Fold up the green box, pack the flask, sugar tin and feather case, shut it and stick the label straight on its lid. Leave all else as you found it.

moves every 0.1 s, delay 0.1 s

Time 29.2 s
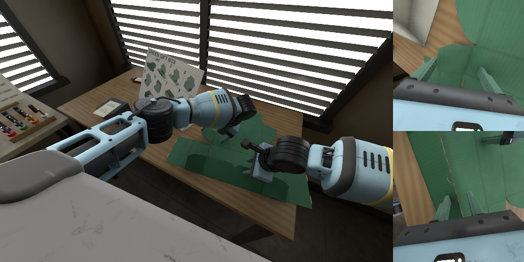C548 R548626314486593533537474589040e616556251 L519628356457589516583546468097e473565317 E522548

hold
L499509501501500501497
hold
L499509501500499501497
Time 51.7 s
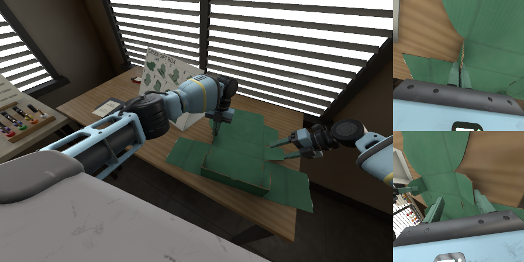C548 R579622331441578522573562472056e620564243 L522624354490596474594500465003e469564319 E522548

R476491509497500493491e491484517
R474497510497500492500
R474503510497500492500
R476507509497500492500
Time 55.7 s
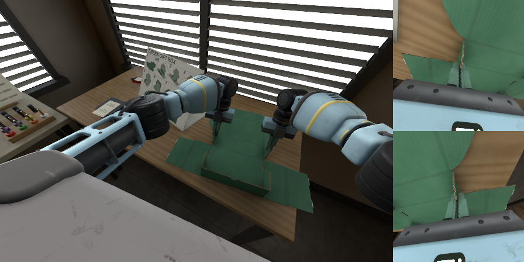C548 R574625334490596474593500464003e585556273 L522624354490596474594500465003e469564319 E522548

hold
R500499499505500498500 L500500498505500498500
R499498497510500496500e535484486 L499499496510500496500e465502512
R498497495512500495507 L498499494512500495500
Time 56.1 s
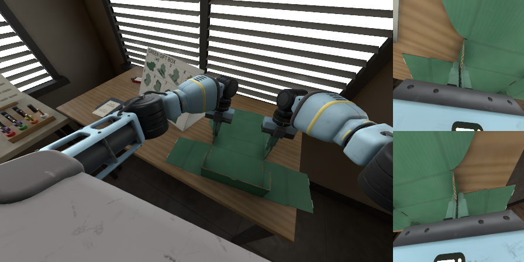C548 R574625334491597477593500464002e588555271 L522624354491597477594500465003e466565320 E522548

R498497494514500495500 L498499493514500495500
R497497494517500494500 L497499492516501494500
R496497493519500494500 L497499491518501493500
R496497492519500493500 L497500491518501492500
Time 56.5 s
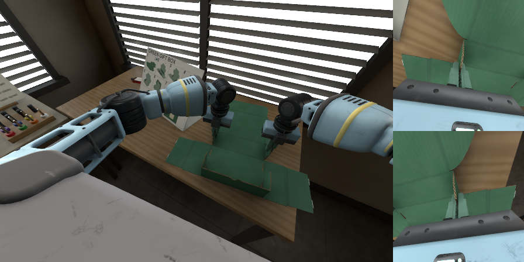C548 R573623331502600502593499464003e606546261 L521622351500600502594501465003e446566324 E522548

R496498492519500493500 L497501491518501492500
R495499492519499494500e515489486 L497502490518501493500
R495500491518499494500 L497504490518500493500
R495501491518499494500 L498505490518501493500
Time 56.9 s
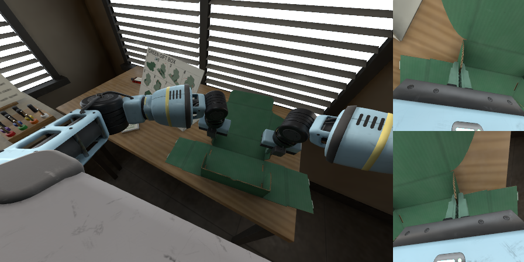C548 R572623327513594531593499464003e613542255 L519622348511595531594500465003e435568324 E522548

R494503490517499494500 L497507489517501493500
R494505489515499495500 L497509488515501494500e489510497
R493508488509499497500 L496512486509501496500
R492512486501499500500e501507499 L496516484
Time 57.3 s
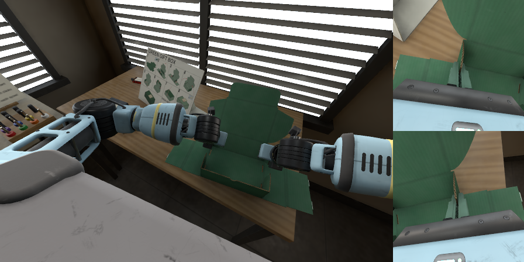C548 R570623323522581554593499463003e616545252 L518622344520582554594500465003e430571323 E522548

R491517485494499503500e499504501 L496520483494501501500
R491520484489498505500e499503501 L495523482487501504500
R492523485485498506500 L496524484485502505500
R493523488485499507500 L497523487485502505500
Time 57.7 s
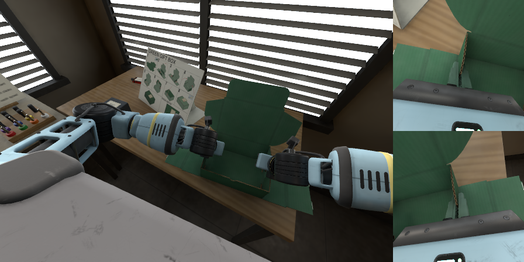C548 R568628316520586548593499463003e615546253 L515628338517586548594500466003e430573322 E522548

R495518493489499505500 L499517491489501504500
R497510497494498503500 L501509495494501502500
hold
hold
